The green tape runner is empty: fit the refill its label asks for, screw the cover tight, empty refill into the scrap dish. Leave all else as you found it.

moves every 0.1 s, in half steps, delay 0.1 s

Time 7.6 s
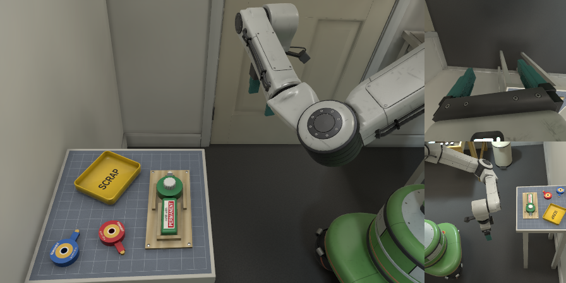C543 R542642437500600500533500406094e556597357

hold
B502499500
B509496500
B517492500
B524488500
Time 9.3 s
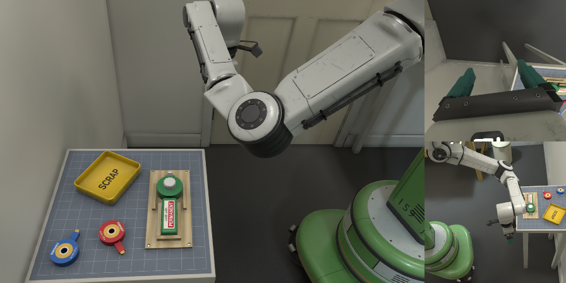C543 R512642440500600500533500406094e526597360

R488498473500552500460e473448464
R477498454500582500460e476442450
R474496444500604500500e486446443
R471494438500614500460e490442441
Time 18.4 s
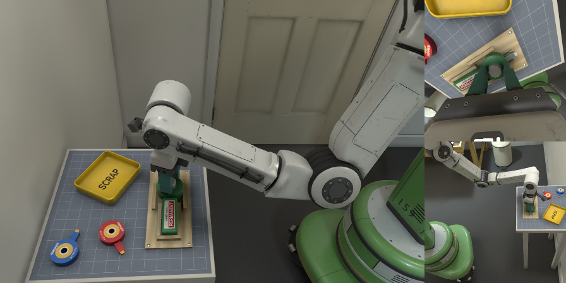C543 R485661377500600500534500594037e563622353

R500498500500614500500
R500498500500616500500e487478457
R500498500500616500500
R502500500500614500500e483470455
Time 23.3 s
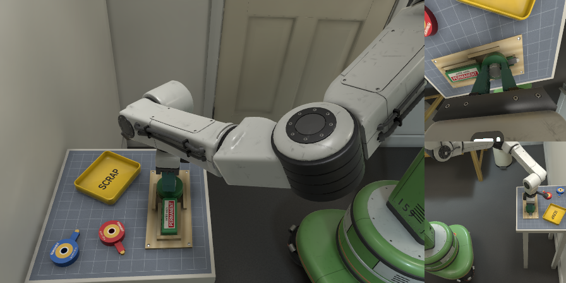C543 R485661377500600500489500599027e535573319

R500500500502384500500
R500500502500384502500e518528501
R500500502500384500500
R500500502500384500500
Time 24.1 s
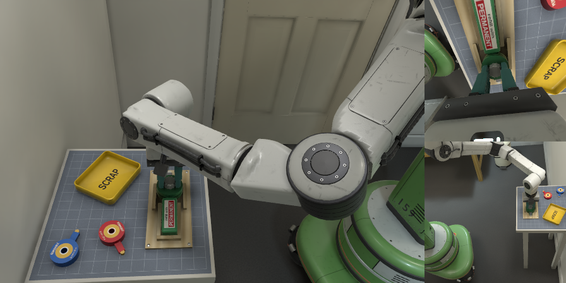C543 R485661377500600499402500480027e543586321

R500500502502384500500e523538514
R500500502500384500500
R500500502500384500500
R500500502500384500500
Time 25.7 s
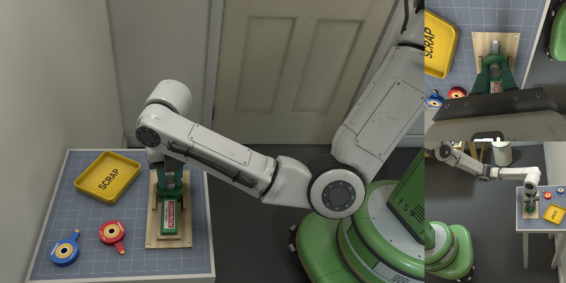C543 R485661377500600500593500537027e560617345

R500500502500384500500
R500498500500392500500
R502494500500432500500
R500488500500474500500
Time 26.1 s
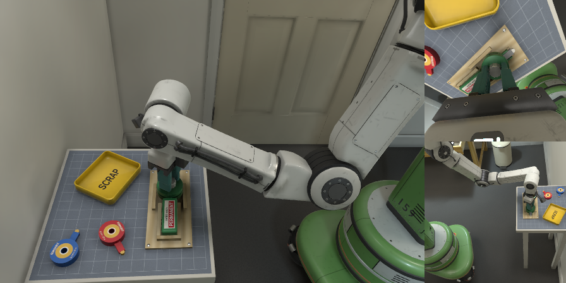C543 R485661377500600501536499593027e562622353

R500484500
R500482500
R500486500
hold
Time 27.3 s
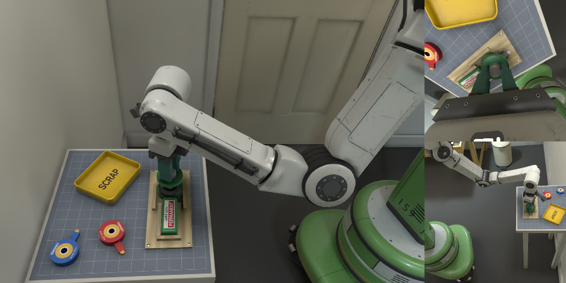C543 R484655381500600500544500590027e560621353

R493500591502596500500
R493512593500592500500e454478505
R495522575500574500500e464482505
R498530548502552500500e480490505
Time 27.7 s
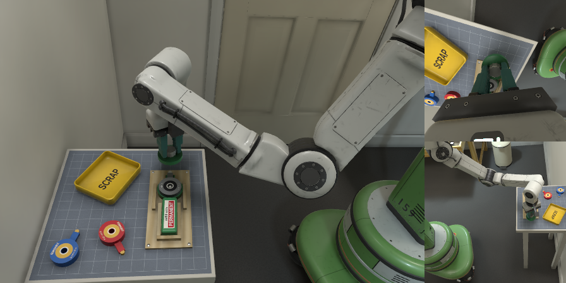C543 R483656400500600499590500543027e551617354

R498536522502528500500
R499538508
R500534502
R502526500
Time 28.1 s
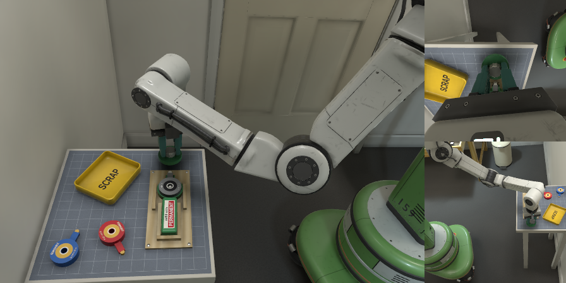C543 R482663404501600500596499527027e549616356

R502516498
R500508498500500502513
hold
hold
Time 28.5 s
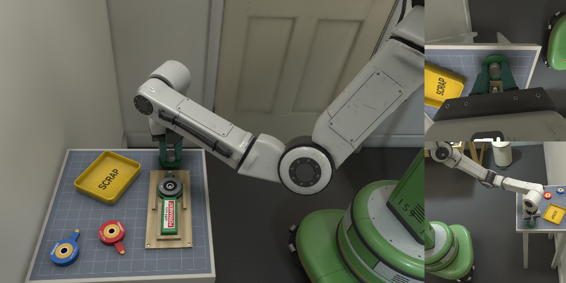C543 R483666404500600500596500527027e551617356

hold
hold
hold
hold
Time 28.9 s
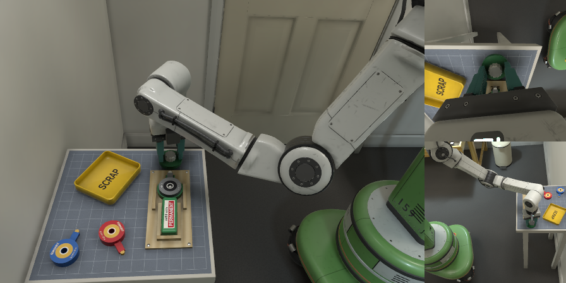C543 R482667404500600500596500527040e551617356

hold
R500490500
R500478500
R500462500
R502454496500502500525
R502454470500506500500e496488474
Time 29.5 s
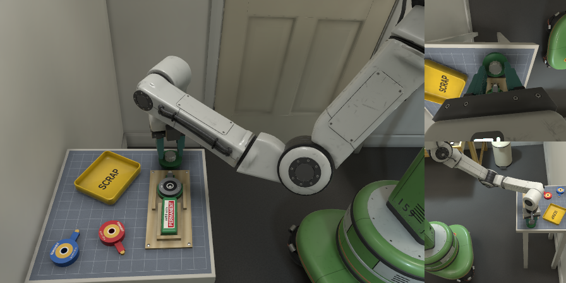C543 R483662404500600500596500527040e550616356

R505464435500510498500e509490457
R507482403500518498500e528494446
R510498389500524500500e540498445
R507516403500522500500e541500455
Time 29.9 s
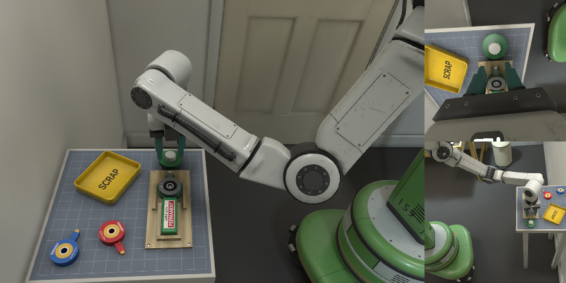C543 R483655392500600500598500519046e552615348

R505528433500516500500e530502474
R504534468e517504491
R501532490
R500526500
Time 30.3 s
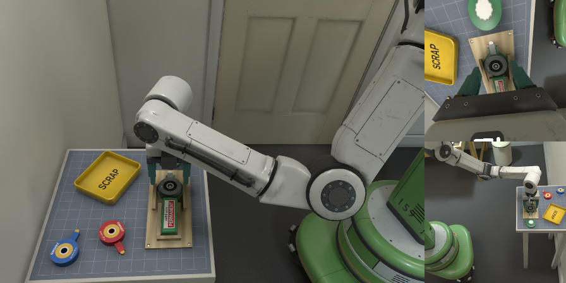C543 R485660377500600501600500507065e559615342

R500520500
R502512500
R500506500500500500477
R500502502
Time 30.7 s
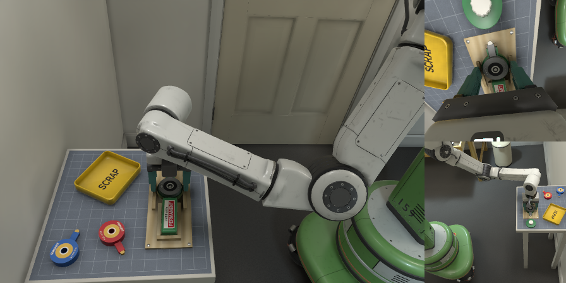C543 R485665377500600501600500508065e560616343

hold
hold
hold
hold
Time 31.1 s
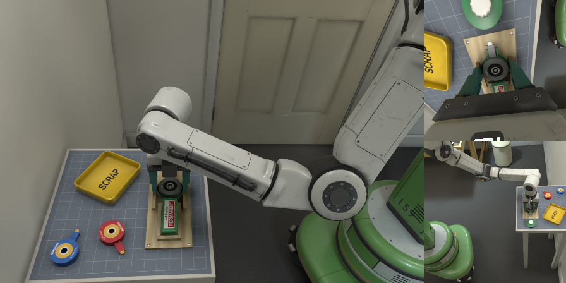C543 R485665377500600501600500507057e560616343

hold
hold
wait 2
R500492500
R500482500
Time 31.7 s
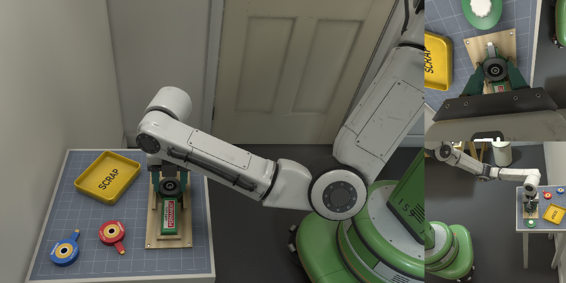C543 R485665377500600501600500507052e560616343

R500468500
R498462500500504500500
R482464503500518500500
R462474507498538500500
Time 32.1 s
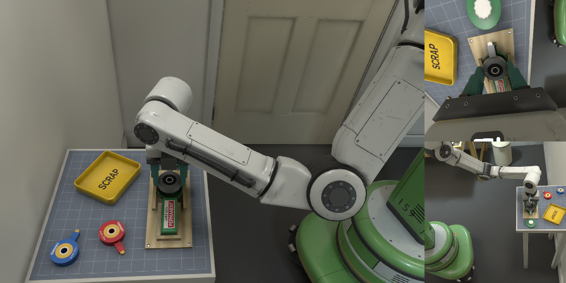C543 R484658377500600501600500505052e559615342

R437482513500562500500
R417486516500580500500e411432492
R407490519500590500500e404426503
R405496519500592500500e409428519
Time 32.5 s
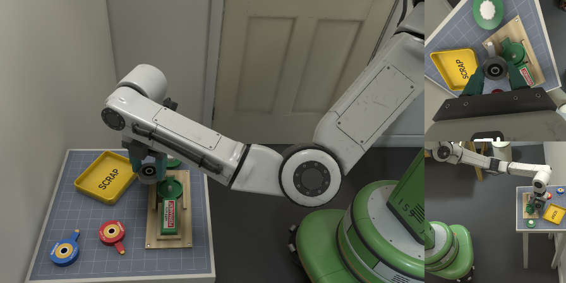C543 R470655380501600500591499459052e545605340

R405502519502590502500
R409506517502586502500
R429510513500570502500
R451512510500550502500
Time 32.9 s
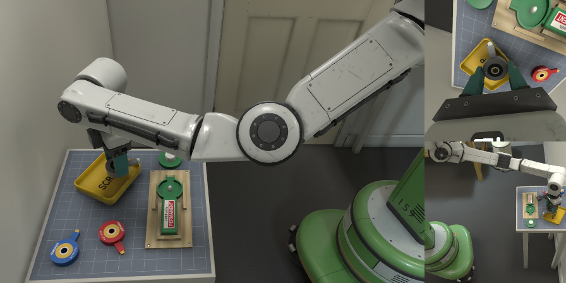C543 R451656384501600500550500413052e527591346

R476516504500526502500
R492516501
R500512500
R500506500
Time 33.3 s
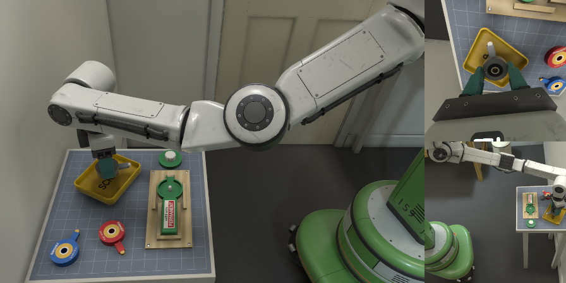C543 R447659385500600500535500406052e522588352

hold
hold
hold
R500508500
R500518500
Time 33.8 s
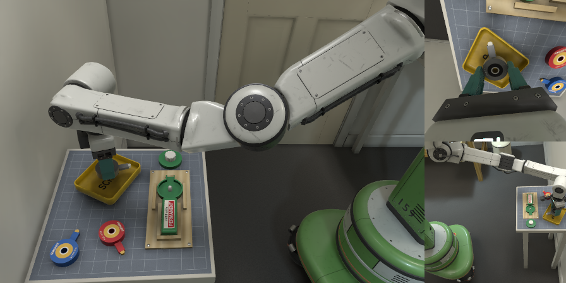C543 R446659385500600500535500406052e522588352

R500524502
R500526500
R502524500
R502518500
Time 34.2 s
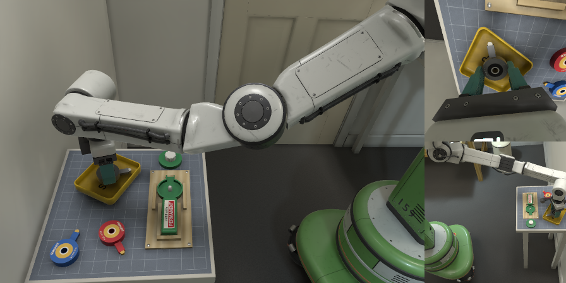C543 R446664385500600500535500406052e522589354

R500510500
R500506500500502500510
R500502500500502500508
hold
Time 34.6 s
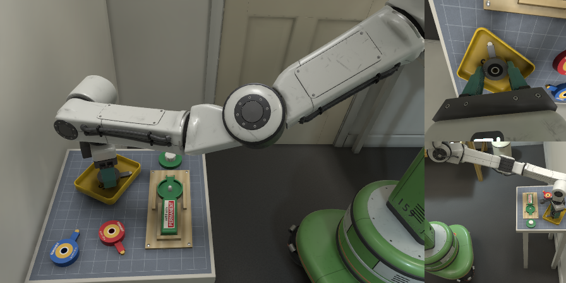C543 R447666385500600500534500406052e522590355

hold
hold
hold
hold
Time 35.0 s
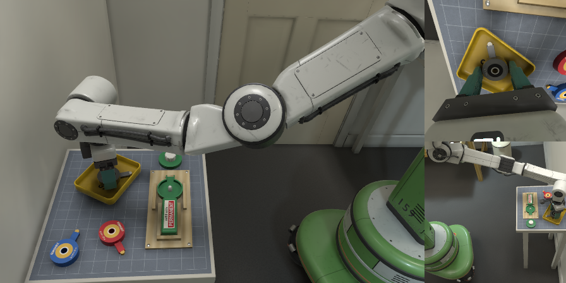C543 R447667385500600500534500406060e522590355

hold
R500490500
R500478500
R500462500
R502454498500502500506e498484478
R505458484500518500500
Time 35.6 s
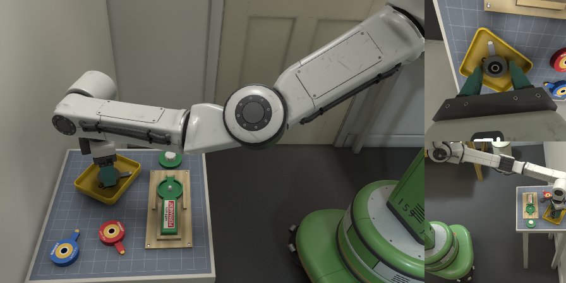C543 R446663385500600500534500406060e522589354

R509468465500538500500
R518476439500562500500
R522478418500580500500
R527486406500590498500
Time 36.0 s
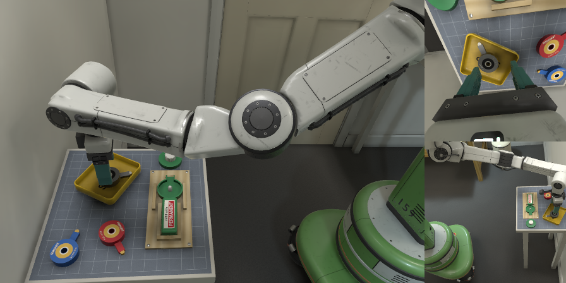C543 R448655378500600500509500400066e524587345

R527492406500592498500e533488435
R527500406500592500500e536488437
R525504410500586500500e534490445
R521510428500570500500e527494462
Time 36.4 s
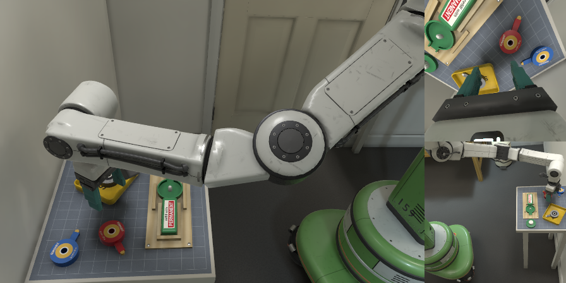C543 R454654358500600500447500415066e532585332

R513514453500550500500
R506516475498526500500
R503518492
R500516500500502500500
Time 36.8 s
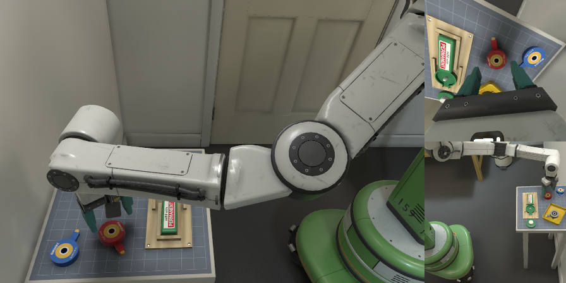C543 R457656347500600500419500441066e536585326

R500512500
R500508500
hold
hold
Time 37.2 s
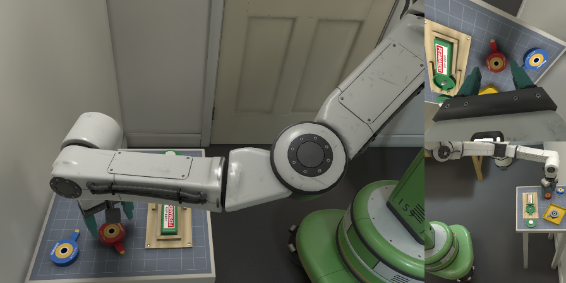C543 R457659347500600500419500442066e536586327

R500500500
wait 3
R498510500500500500496
R498520498
R498530498500502500500
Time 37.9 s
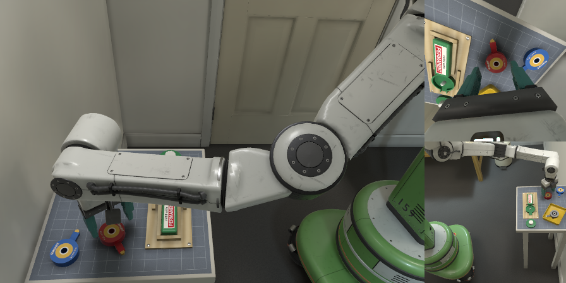C543 R457660347500600500419500442066e536586328

R498530498
R498526500
R500518500
R502510500
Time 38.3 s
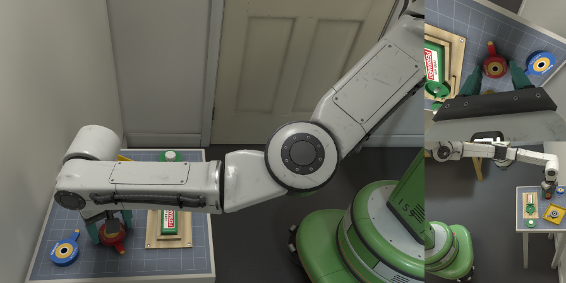C543 R456666347500600500418500443062e535588330

hold
hold
R500498500500500500480
hold
hold
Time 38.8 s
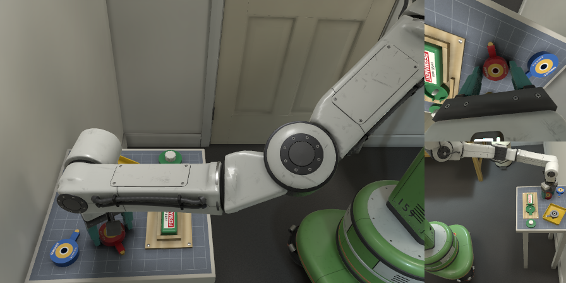C543 R456668347500600500418500442062e535588331

hold
hold
hold
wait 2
R500490500
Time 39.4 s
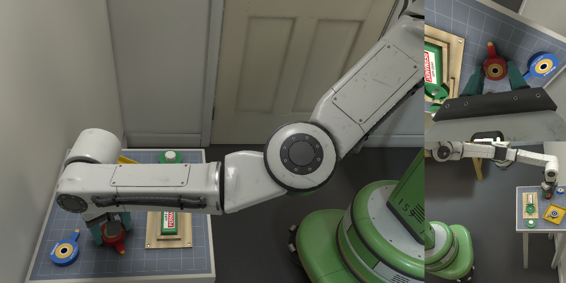C543 R456668347500600500418500442052e535588331

R500478500
R500462498
R502456500500496500500
R507462508500478500500
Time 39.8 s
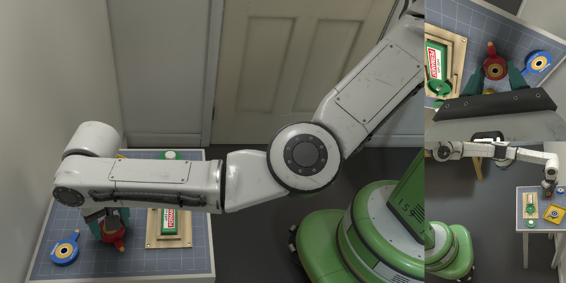C543 R456662346500600500418500442052e535587329

R515474517500456500500
R526482528500430500500e519514491
R535484538500410500500e523520492
R539488543500398498500
